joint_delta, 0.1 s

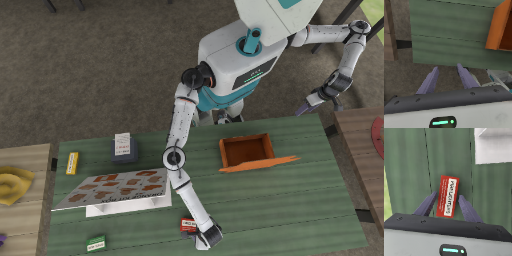R joints 78 47 -88 47 -101 87 -52, 533 -515 22, -13 -17 -98, -80 60 0, 72. L joints 97 62 -91 126 -85 92 -126, 361 245 151, 0 0 -100, -18 -98 0, 61. Torso joints 356. Base. Camera 429 -481 1053, -30 19 -94, 52 86 1

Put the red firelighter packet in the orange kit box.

R494498500496500492499500 B500500500
